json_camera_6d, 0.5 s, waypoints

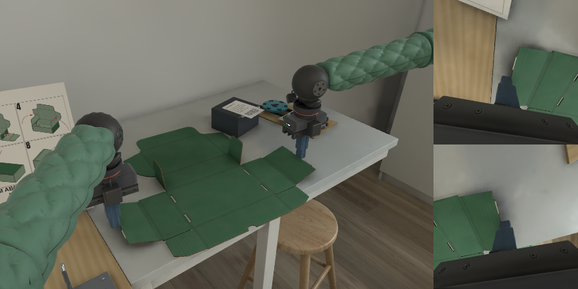R 234 24 980, 2 85 53, 86 -28 42, 0. L -219 163 752, -1 86 52, 86 -25 44, 0. Base. Camera 567, 0 -85 -52
{"right": {"position": [0.234, 0.024, 0.980], "rotation": [-0.504, -0.448, 0.738, 0.863, -0.279, 0.420], "gripper": 0.000}, "left": {"position": [-0.219, 0.163, 0.752], "rotation": [-0.507, -0.449, 0.736, 0.862, -0.254, 0.439], "gripper": 0.000}, "base": [0.000, 0.000, 0.000]}

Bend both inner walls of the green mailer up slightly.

{"right": {"position": [0.225, -0.008, 0.953], "rotation": [-0.505, -0.448, 0.738, 0.863, -0.267, 0.429], "gripper": 0.000}, "left": {"position": [-0.210, 0.126, 0.734], "rotation": [-0.504, -0.450, 0.737, 0.863, -0.266, 0.429], "gripper": 0.000}, "base": [0.000, 0.000, 0.000]}
